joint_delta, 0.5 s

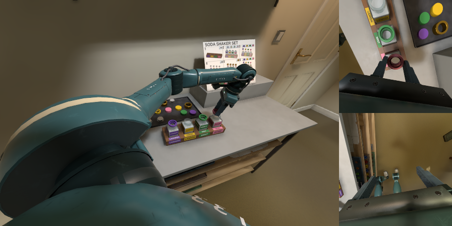R joints 114 39 -101 82 -72 97 -137, 516 -220 280, 0 0 -100, 0 -100 0, 110. L joints 86 33 -84 63 -100 105 -21, 560 293 136, -15 19 -97, 76 64 1, 43. Torso joints 371. Base. Head 54 40. Camera 80 68 509, 45 62 -64, 81 -59 0

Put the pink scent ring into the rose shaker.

L492475494470492488496490 E499500
